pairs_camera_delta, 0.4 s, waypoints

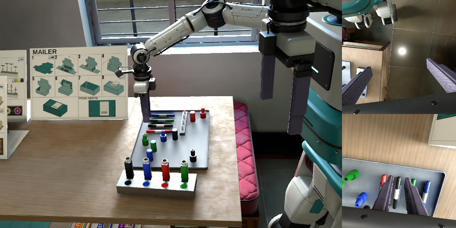R -93 11 1497, 7 86 51, 11 -51 85, 26. L 214 -9 761, 7 86 51, 16 49 -86, 128. Base. Camera 1591, -7 -86 -51

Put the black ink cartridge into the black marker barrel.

R: position x=+3 y=+29 z=+18 rotation rx=+0.0 ry=+0.5 rz=+0.1 | L: position x=+0 y=+0 z=+0 | base forward=+0 left=+0 turn_left=+0.0
